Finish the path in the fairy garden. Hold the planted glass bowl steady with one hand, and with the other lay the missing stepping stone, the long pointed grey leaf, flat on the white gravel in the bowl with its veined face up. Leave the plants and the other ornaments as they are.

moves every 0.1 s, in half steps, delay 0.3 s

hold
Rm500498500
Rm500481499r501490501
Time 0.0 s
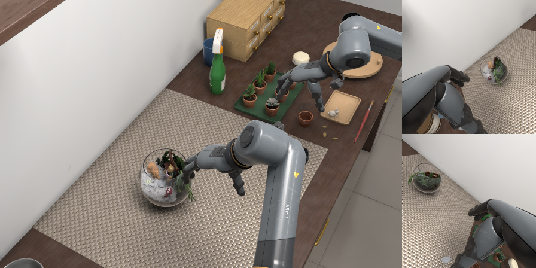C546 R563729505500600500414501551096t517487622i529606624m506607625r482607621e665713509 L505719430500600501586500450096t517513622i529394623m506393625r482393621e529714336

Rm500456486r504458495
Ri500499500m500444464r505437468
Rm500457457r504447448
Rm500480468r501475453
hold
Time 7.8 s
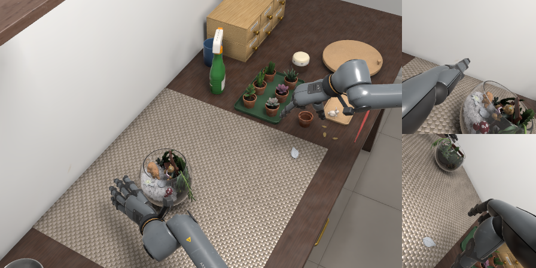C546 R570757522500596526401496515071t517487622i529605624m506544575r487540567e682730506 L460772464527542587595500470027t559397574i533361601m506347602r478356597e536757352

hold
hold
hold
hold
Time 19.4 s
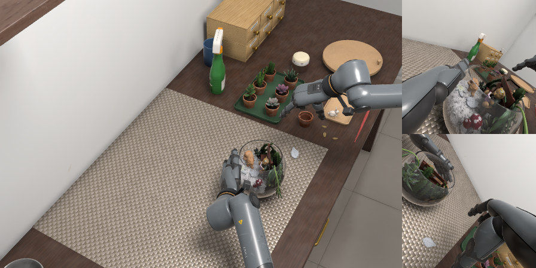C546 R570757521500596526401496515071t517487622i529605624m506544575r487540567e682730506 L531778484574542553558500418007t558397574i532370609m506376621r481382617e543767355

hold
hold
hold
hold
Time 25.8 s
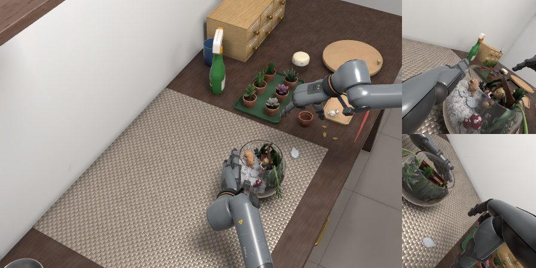C546 R570757521500596526401496515071t517487622i529605624m506544575r487540567e682730506 L531778484574542552558500418007t558397574i532370610m506376621r481382617e543767355

hold
hold
hold
hold
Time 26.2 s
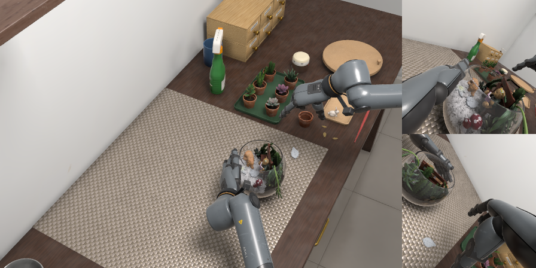C546 R570757521500596526401496515071t517487622i529605624m506544575r487540567e682730506 L531778484574542552558500418007t558397574i532370610m506376621r481382617e543767355

hold
hold
hold
hold
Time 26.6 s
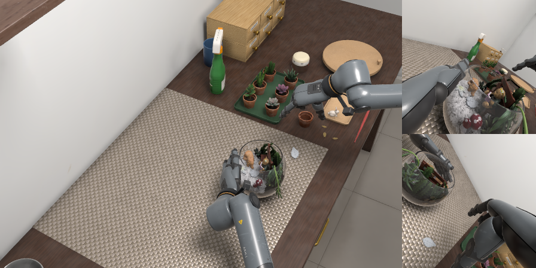C546 R570757521500597526401496515071t517487622i529605624m506544575r487540567e682730506 L531778484574542552558500418007t558397574i532370610m506376621r481382617e543767355

hold
hold
hold
hold
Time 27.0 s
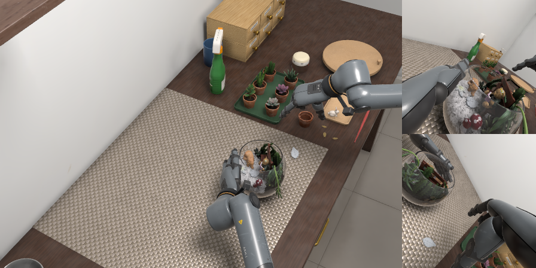C546 R570757521500597526401496515071t517487622i529605624m506544575r487540567e682730506 L531778484574542552558500418007t558397574i532370610m506376621r481382617e543767355

hold
hold
hold
hold
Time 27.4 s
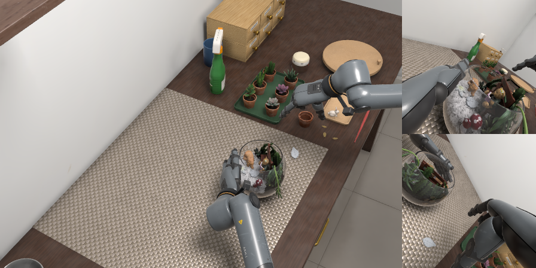C546 R570757521500597526401496515071t517487622i529605624m506544575r487540567e682730506 L531778484574542552558500418007t558397574i532370610m506376621r481382617e543767355

hold
hold
hold
hold
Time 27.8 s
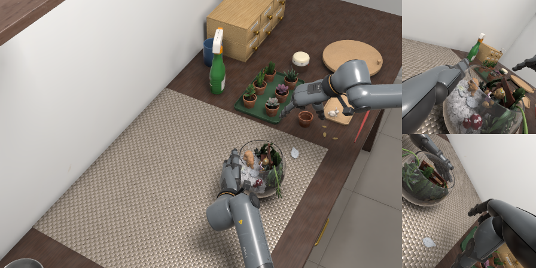C546 R570757521500596526401496515071t517487622i529605624m506544575r487540567e682730506 L531778484574542552558500418007t558397574i532370610m506376621r481382617e543767355

hold
hold
hold
hold
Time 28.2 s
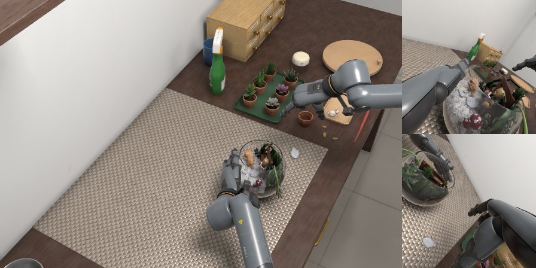C546 R570757521500597526401496515071t517487622i529605624m506544575r487540567e682730506 L531778484574542552558500418007t558397574i532370610m506376621r481382617e543767355

hold
hold
hold
hold
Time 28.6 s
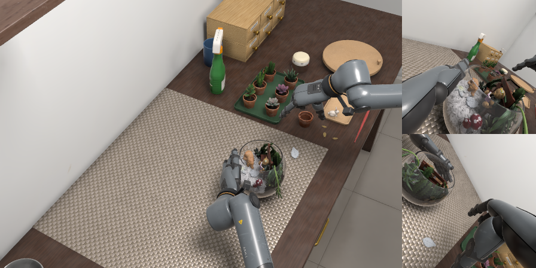C546 R570757521500596526401496515071t517487622i529605624m506544575r487540567e682730506 L531778484574542552558500418007t558397574i532370610m506376621r481382617e543767355

hold
hold
hold
hold
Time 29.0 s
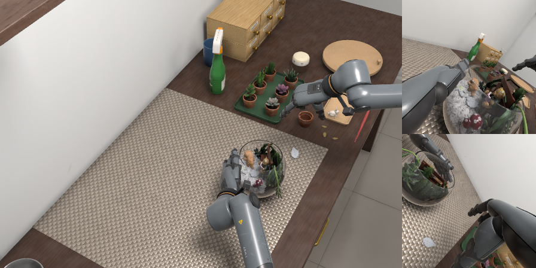C546 R570757521500596526401496515071t517487622i529605624m506544575r487540567e682730506 L531778484574542552558500418007t558397574i532370610m506376621r481382617e543767355

hold
hold
hold
Li500496497m500490495r499491495
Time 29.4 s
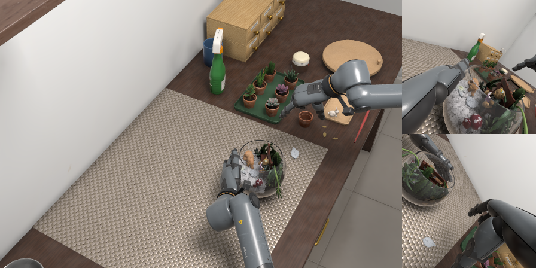C546 R570757521500596526401496515071t517487622i529605624m506544575r487540567e682730506 L531778484574542552558500418007t558397574i532370610m506376621r481382617e543767355

hold
Lm500490495r499491494
Li500497497m500491494r499491494
Li500497497m500491494r499491493
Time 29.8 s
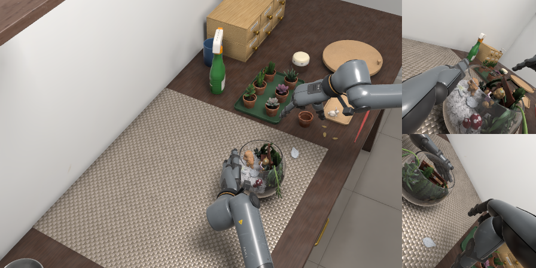C546 R570757521500596526401496515071t517487622i529605624m506544575r487540567e682730506 L531778484574542552558500418012t558397574i532368608m506370618r480375613e543767355

Li500497497m500491493r499492493
Li500497497m500493494r499492493
Lm500494496r499493494
hold
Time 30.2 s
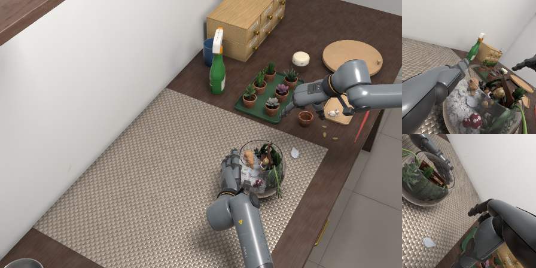C546 R570757521500596526401496515071t517487622i529605624m506544575r487540567e682730506 L531778484574542552558500418017t558397574i532367607m506360612r479366606e543767355

hold
hold
hold
hold
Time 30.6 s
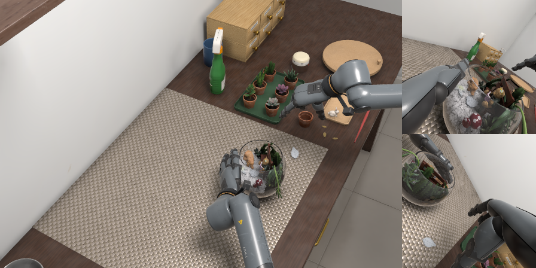C546 R570757521500596526401496515071t517487622i529605624m506544575r487540567e682730506 L531778484574542552557500418021t558397574i532366606m506353606r478358599e543767355

R500514500t500505501i499490501 L491494494
R501530502t500510502i499485502 L478488486500502500500
R503546501t500510501i499485501 L462478477501504502500i500497497m500495496r500498498
R502556499t500512500i499487500 L452472473501508502500m500496496
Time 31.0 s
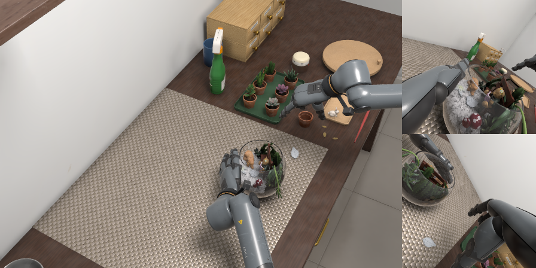C546 R570757521500596526401496515071t517487622i529605624m506544575r487540567e682730506 L531778484574542552557500418021t559397574i532366606m506353607r478358599e543767355

R499562498499500498500t500512500i499489500 L448468470500510500500m500496496
R500560500t500513500i499488500 L451470471500510500500i500497497r500500499
R501562502500498500500t500514500i499488500 L460474474500510500500i500497497r500499499
R502560499t500512500i500495500 L472480481500508500500i500497497r500500499
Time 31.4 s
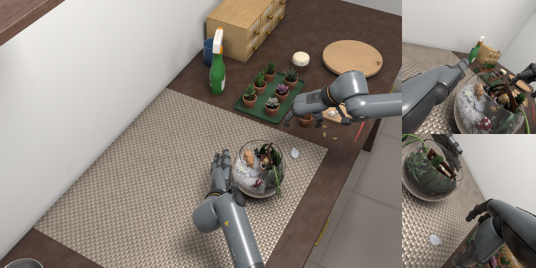C546 R570768521500597526401496515048t517501623i527586625m506544575r487540567e683734505 L523774479576542549554500416023t558397574i532366606m506349603r478356597e541765354

R502550499t500505500 L486488490i500497497
R500538500t500504500i499492499m500500499r500500499 Li500497497
R500520500t500498500i500497500m500500501 Li500497497
Rt500503500m500500501 Li500497497
